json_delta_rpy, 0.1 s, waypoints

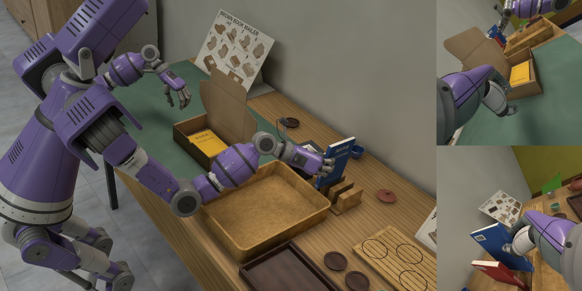R 682 -452 1004, 90 -1 -43, -1 -100 0, 6, tips 17 36 124, 23 57 125, 5 57 125, -12 56 121. L 513 191 915, 7 -16 -98, -37 91 -17, 33, tips 16 -23 124, 21 -71 125, 4 -71 125, -13 -72 121. Base. Camera -261 -1156 1894, 47 64 -60, 82 -57 4

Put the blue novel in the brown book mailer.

{"right": {"position": {"x": -34.7, "y": 8.4, "z": 26.9}, "rotation": {"roll": -6.0, "pitch": 2.2, "yaw": -5.6}, "grip": 0.00, "thumb": {"thumb_x": 4.1, "thumb_y": 40.1, "thumb_z": -22.9}, "index": {"index_x": -3.5, "index_y": -23.0, "index_z": -11.2}, "middle": {"middle_x": -0.3, "middle_y": -12.5, "middle_z": -6.5}, "ring": {"ring_x": 0.6, "ring_y": -6.1, "ring_z": -2.2}}, "left": {"position": {"x": -0.6, "y": 0.0, "z": -0.4}, "rotation": {"roll": 0.2, "pitch": 0.0, "yaw": -0.4}, "thumb": {"thumb_x": -0.1, "thumb_y": 0.8, "thumb_z": -0.6}, "index": {"index_x": 0.0, "index_y": -0.2, "index_z": 0.0}, "middle": {"middle_x": 0.0, "middle_y": 0.2, "middle_z": -0.4}, "ring": {"ring_x": 0.0, "ring_y": -0.1, "ring_z": 0.0}}, "base": {"forward": -0.3, "left": -0.1, "turn_left": 0.0}}
